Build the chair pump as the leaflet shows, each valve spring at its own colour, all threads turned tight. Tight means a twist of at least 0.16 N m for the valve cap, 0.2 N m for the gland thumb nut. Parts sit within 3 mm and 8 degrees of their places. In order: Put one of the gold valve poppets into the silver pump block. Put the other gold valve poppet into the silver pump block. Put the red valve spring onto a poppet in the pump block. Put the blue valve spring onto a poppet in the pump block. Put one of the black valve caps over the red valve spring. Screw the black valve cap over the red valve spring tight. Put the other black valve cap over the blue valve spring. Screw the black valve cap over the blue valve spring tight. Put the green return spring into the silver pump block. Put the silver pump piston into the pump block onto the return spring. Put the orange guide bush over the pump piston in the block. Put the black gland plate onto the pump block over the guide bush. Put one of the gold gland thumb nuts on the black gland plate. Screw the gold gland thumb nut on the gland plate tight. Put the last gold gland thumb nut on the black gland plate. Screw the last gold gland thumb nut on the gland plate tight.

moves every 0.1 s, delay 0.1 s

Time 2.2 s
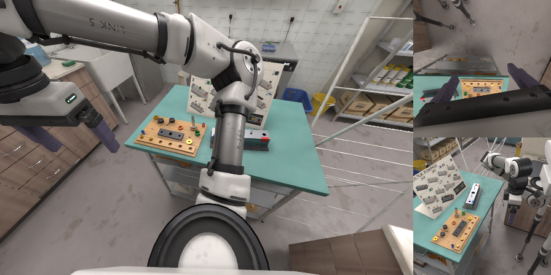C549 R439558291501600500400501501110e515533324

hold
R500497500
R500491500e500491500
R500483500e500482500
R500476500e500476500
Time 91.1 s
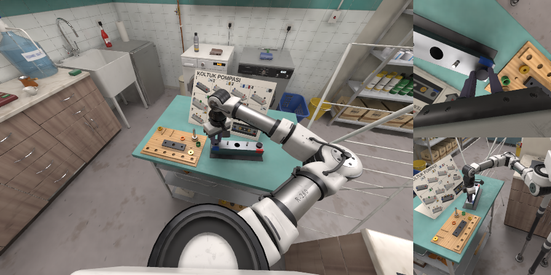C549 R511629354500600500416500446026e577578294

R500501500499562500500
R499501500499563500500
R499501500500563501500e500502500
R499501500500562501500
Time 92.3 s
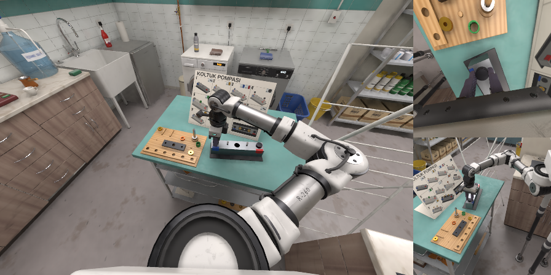C549 R511630354500600500536500593026e577574294

R499500500500563500500
R499500500500563500500
R499500500500563501500
R499500500500563501500
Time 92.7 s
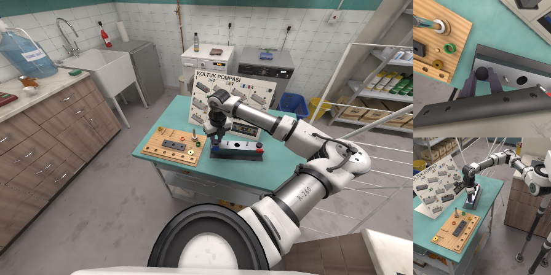C549 R511629354500600500595500532026e577573294

R499500500500563500500e500497500
R499500500500562500500
R500500500500562501500
R500500500500563501500
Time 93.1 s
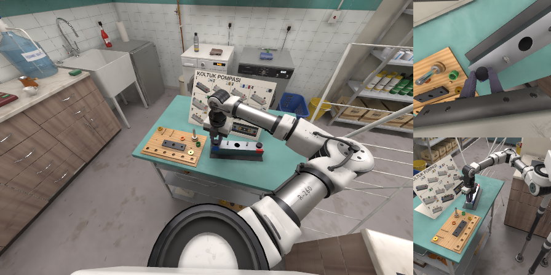C549 R511630354500600500585500448026e577571294

R500500500500563500500
R499500500500563501500
R499500500500563501500e499495500
R500500500500559501500
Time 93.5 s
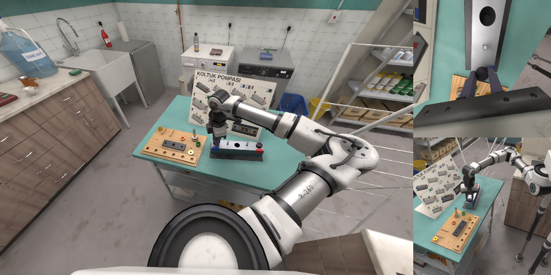C549 R511630354500600500514500401026e577568294

R500500500500538500500
R500500500500516500500
hold
hold
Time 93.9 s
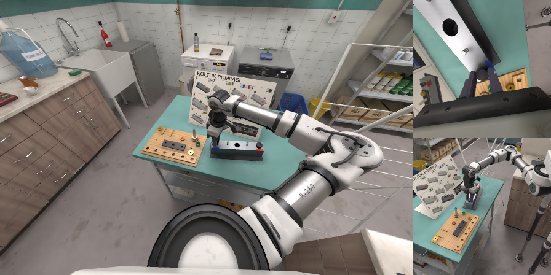C549 R511630354500600500459500409026e577566293

R500500500500500500510
R500500500500500500508
hold
hold
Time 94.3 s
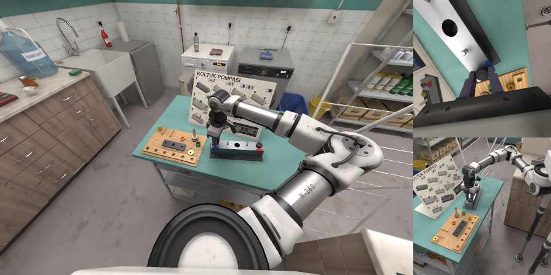C549 R511630354500600500459500409035e577566294

R500500500500496500500
R500500500500475500500
R500500500500452500500e501507500
R500500500500439500500
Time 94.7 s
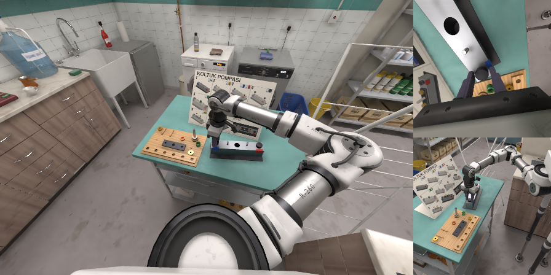C549 R511630354500600500471500404034e577567294

R500500500500436500500
R500499500500436500500e500507501
R500500500500436500500
R500500500500436500500
